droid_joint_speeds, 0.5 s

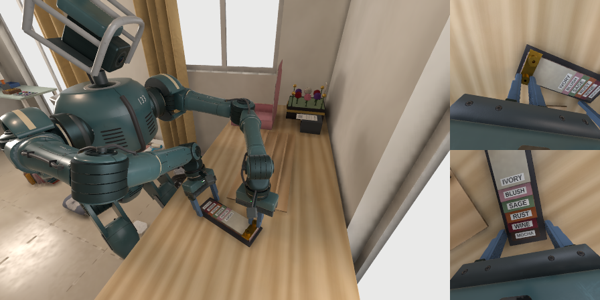R joints 96 -2 -113 107 -107 72 -63, 357 64 17, 29 -1 -96, -6 -100 -1, 79. L joints 84 19 -92 74 -95 84 -30, 536 76 42, 1 -1 -100, -100 -8 -1, 16. Torso joints 336. Base. Camera 699 -300 563, -49 68 -54, 82 57 -3

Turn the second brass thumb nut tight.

[0.00, 0.00, 0.00, 0.00, 0.00, 0.00, 0.00, 0.33, 0.02, -0.02, -0.03, -0.03, 0.04, -0.01, -2.09, 0.93, 0.000, 0.000, 0.000, 0.000]
